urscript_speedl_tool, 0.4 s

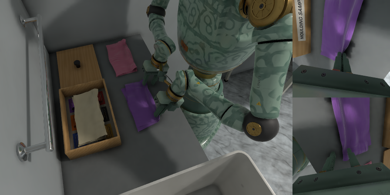R 8 757 645, -31 94 -10, -89 -33 -30, 37. L 45 759 468, -46 87 -16, 83 49 28, 2. Base. Camera 782, 0 81 59, 100 1 0

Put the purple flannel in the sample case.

speedl(in_tool([-0.003, -0.013, -0.033, 0.28, 0.01, 0.00]), a=5) # right
rq_move(168) # right
speedl(in_tool([0.000, 0.000, 0.000, 0.00, 0.00, 0.00]), a=5) # left
rq_move(255) # left
set_base([0.000, 0.000, 0.000])
